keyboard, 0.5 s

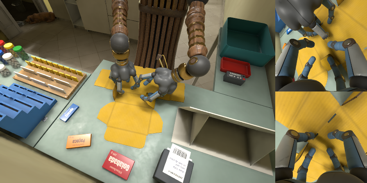R -68 641 493, 1 100 -2, 96 -2 -29, 66, tips 0 -43 179, 42 0 179, 0 42 179, -42 0 179. L 41 579 419, -67 73 14, 20 0 98, 64, tips 0 42 179, 42 0 179, 0 -42 179, -46 0 180. Base. Camera 1463, 1 82 58, 100 -1 0

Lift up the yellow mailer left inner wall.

R> x1 thumb 0 1 0 L> d16 r28 s3 k1 l3 x1 ring 5 0 -1
